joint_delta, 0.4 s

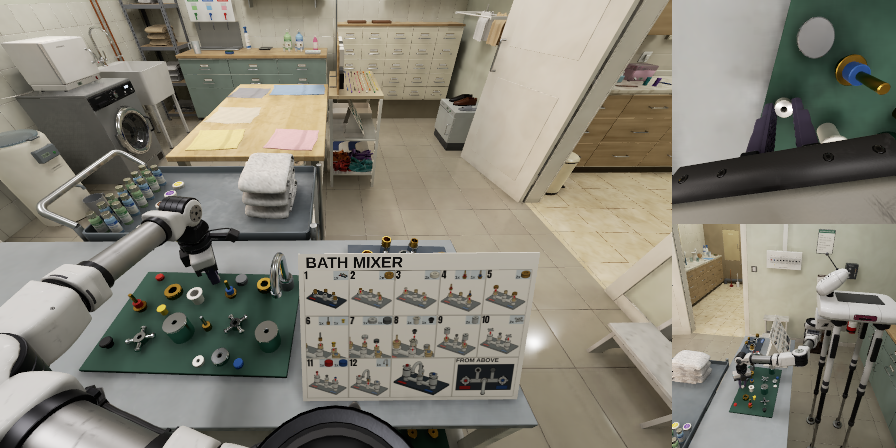R joints -80 95 100 90 84 80 53, 692 330 888, 1 0 -100, -88 -48 0, 20. Torso joints 663. Base. Camera 254 0 1462, 75 0 -66, 0 -100 0

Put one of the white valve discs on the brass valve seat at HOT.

R517538466534467529450494 B500500500
